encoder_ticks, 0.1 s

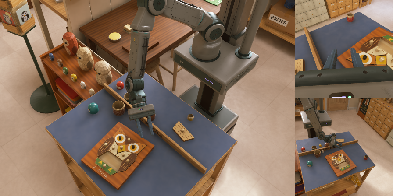R joints 23 51 27 109 -92 -35 -153, 628 152 90, 39 77 -51, 89 -45 -1, 34. Torso joints 524. Camera 1075 624 1144, -43 -45 -78, -73 68 1
2313,2625,2355,3286,1005,1650,309,34,524

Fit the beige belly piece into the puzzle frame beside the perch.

2295,2611,2324,3292,833,1567,369,34,524
